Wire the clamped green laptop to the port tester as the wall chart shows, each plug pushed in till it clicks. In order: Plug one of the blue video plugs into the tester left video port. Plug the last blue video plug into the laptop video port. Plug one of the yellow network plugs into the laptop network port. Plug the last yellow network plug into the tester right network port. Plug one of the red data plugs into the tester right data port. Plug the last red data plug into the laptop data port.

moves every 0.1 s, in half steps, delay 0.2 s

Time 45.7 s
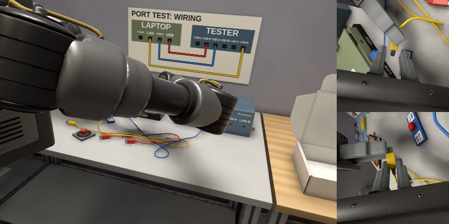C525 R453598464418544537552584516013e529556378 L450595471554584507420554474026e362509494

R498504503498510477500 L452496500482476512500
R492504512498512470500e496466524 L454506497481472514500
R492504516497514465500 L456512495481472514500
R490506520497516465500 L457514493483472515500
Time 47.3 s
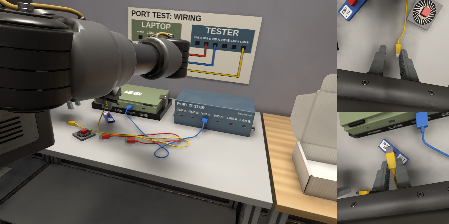C525 R446603476501583556597513479013e497534410 L415602468517599499461506408026e356503494

R502530530504508486500e455524511 L481508497496484509500
R507532526502504494500e478536500 L488506497498488506500
R505526518e491532496 L495502497
R505516510e499524494
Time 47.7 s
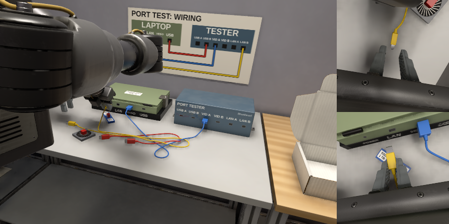C525 R446608483517580558596500472013e486537413 L409604467510599498474500403026e357503494

Re502512497
R500502500
hold
hold
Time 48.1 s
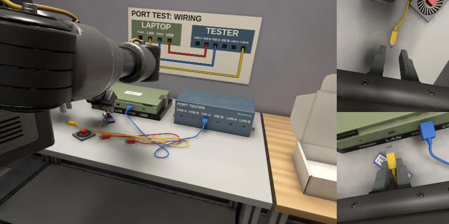C525 R447611485517580558596500472013e486540413 L409604466510600498475500403026e357503494

R505500503
R510498507e505508496
R516496513e509512494
R518498516e510510495
R515498517e504504498
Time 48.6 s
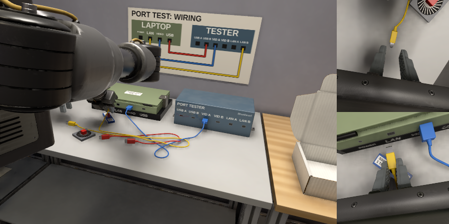C525 R448611485517580558596500472013e486541412 L409604466510600498475500403026e357503494

R507498512
R503498509
R502500508
R503500509
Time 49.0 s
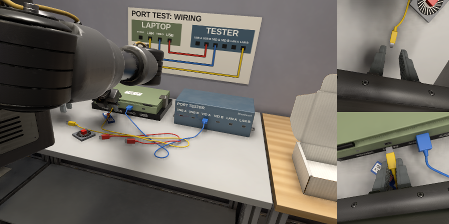C525 R451610489517580558596500472013e487542412 L409604466510600498475500403026e357503494

R503500509
R502500511
R503500509
R502500508
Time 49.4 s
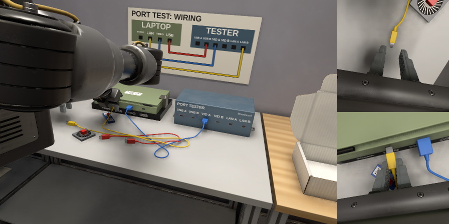C525 R451610491517580558596500472013e487542412 L409604466510600498475500403026e357503494

hold
hold
hold
R503500507
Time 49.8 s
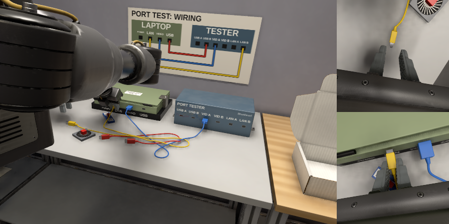C525 R451610492517580558596500472013e486541412 L409604466510600498475501403026e357503494

R504500512
R505500515
R506500516
R505500518
R506500516
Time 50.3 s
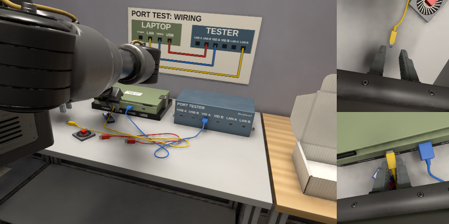C525 R451610492517580557596500472013e485541412 L409604466510600498475501403026e357503494

R506500513
hold
R505500508
R501500503
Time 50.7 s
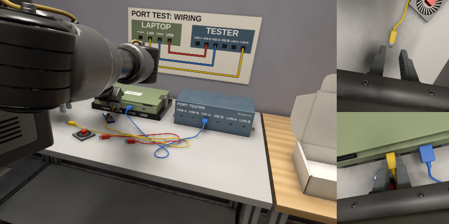C525 R452610493517580557596500472013e485541413 L409604466510600498475501403026e357503494

R501500498
R499500497
R499500494
hold
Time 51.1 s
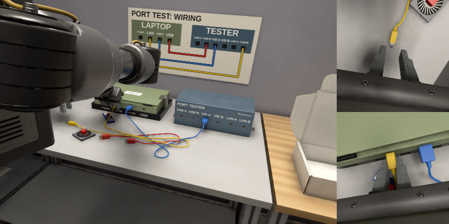C525 R452610493517580558596500472013e486542412 L409604467510600498475500403026e357503494

hold
hold
R498500496498500499515 L501512498
R499500494498500499510 L501526498
L498544499498500499500
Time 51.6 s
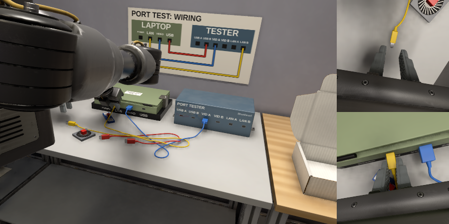C525 R452610493517579558596500472013e486542412 L409604467510600498475500403026e357504494

L498554499
R499492494 L500552500e497562505
R498484489 L500542500
R496472481e512484500 L500528500
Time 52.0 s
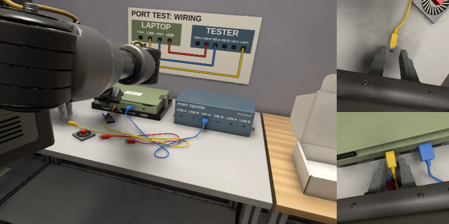C525 R451610492518580558596499472023e486542412 L409613466510599497475500403026e358513495

R492464476e512480500 L500516500
R491464473e509482501
R494472477e506486502
R496482488
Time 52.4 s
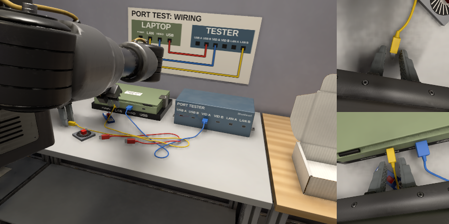C525 R450604488517580558596500472023e488539412 L409619467510599497475500403026e357517495

hold
hold
L501500498500502500474
hold
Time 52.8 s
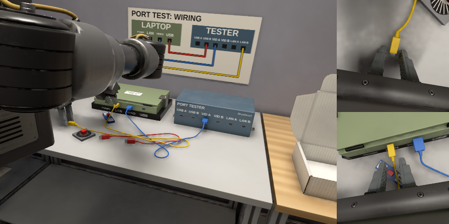C525 R450601486518580558596499472023e488537413 L409619467510599497475500403026e357517495

hold
hold
hold
hold
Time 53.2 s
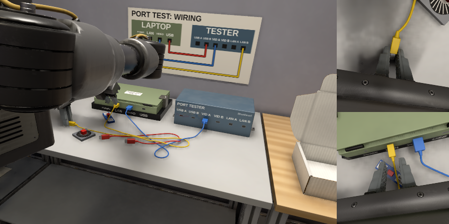C525 R450601486518580558596499472023e488537413 L409619466510599497474500403012e357517495

R513498492500496504504 L500488500
R528496482498492511500 L500476500
R550494471497490515500 L503456499
R562492464495486518500 L509444497501502498500
R573490457495484523500 L535440494504510493500
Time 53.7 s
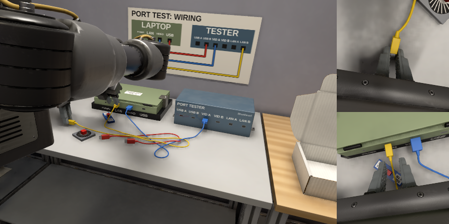C525 R453601484512581557597504475027e498538409 L409616467510599497474500403012e357514495

R582488451494480527500 L568446491506518487500
R586488448495480530500e620512404 L591462488508524484500
R589490448498480529500e610508397 L602474485509528482500
R589488448498480529500 L605486485510530480500e565496492
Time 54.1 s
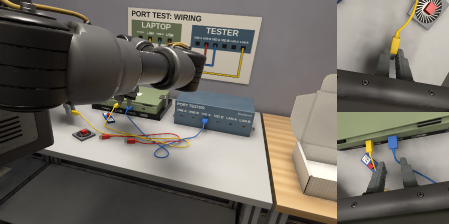C525 R468599475492583555597519486027e522541393 L418604465516599499466505406012e362507494

R587488447498478529500 L602490485511530479500
R587488447499478531500 L603492488514528478500
R586488448499480531500 L603494488516528479500
R588486449502480530500 L604496486516528479500
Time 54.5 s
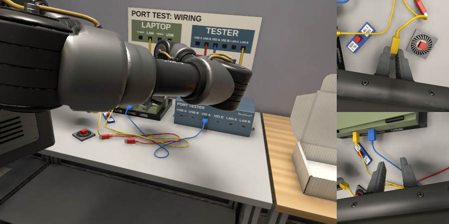C525 R486596464467580551592538499027e539542373 L439601462529596502449517416012e375508492

R586488448502480530500 L604496484516528479500e561512483
R582490451503482528500 L602494485517526480500e560512481
R574488455503484525500 L601494487519526481500e559512479
R564490460502486523500 L601494487519526481500
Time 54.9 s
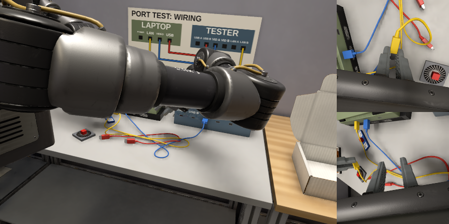C525 R504594453445570545581557512027e546542359 L461600460543590505437534430012e388511489

R551492469501490520500 L601496487519524481500
R537494476502492516500 L602494490521524483500
R528496482502494511500 L601494487522524481500
R515496491 L599494488524522482500e557514468
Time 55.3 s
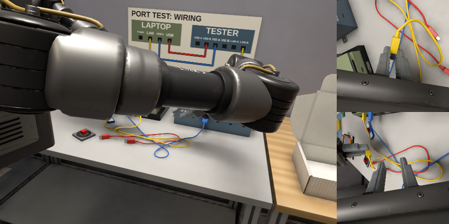C525 R517592446431559541570568520027e547540357 L482599457555583508431550448012e400515484

L589494488520520484500e550512471
R498500499 L575494491518516488500e543510473
L559496493515514488500e535510480
L544500495513510492500e525512483
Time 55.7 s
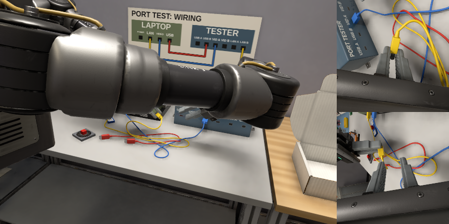C525 R520591444428556540567571522027e547538358 L502598454565575511430564468012e411517478

L533498497509506494500e516510486
L518498498505504496500e509506494
Le506500499
hold
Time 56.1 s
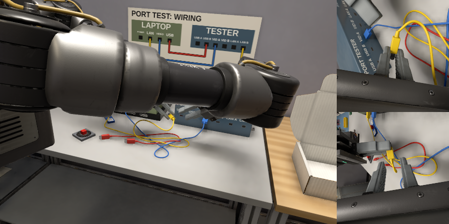C525 R520592444428556540567570522027e547539358 L511598453569571512432570478012e415519475

hold
hold
R493506500
R483512504
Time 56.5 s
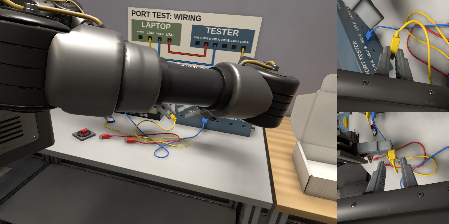C525 R520591444428556540567570522027e547539358 L511598453570570512433571478012e415519475

R473522509
R468524513500502500500
R468524513
R476518511
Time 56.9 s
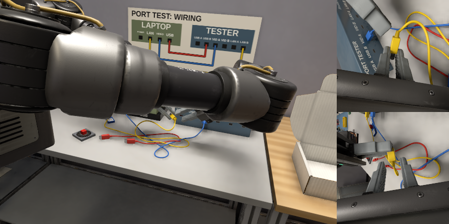C525 R515595446428556540567571522027e546542358 L511598453570570512433571478012e415519475

R486512507
R492506505
R495502504
R497500501
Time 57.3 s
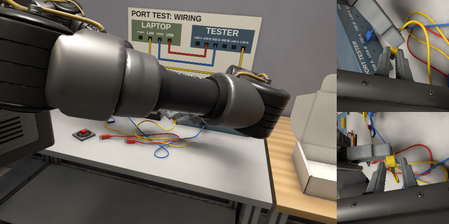C525 R511598447428556541568571522027e545545359 L511598453570570512433571478012e415519475

hold
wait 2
R500500500500500500472
hold
hold
